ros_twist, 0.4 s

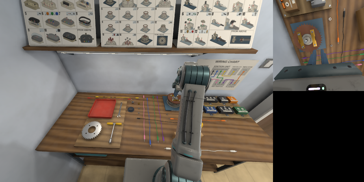R 643 -160 176, -1 0 -100, -100 9 1, 14. Base. Head 2 41. Camera 8 153 760, 75 3 -66, 4 -100 0

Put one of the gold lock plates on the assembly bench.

twist: {linear: {x: 0.015, y: -0.069, z: -0.137}, angular: {x: -0.01, y: -0.01, z: 0.15}}
gripper: {position: 0.014}
cmd_vel: {linear: {x: 0.000, y: 0.000}, angular: {z: 0.000}}
head: {pan: 0.00, tilt: 0.00}
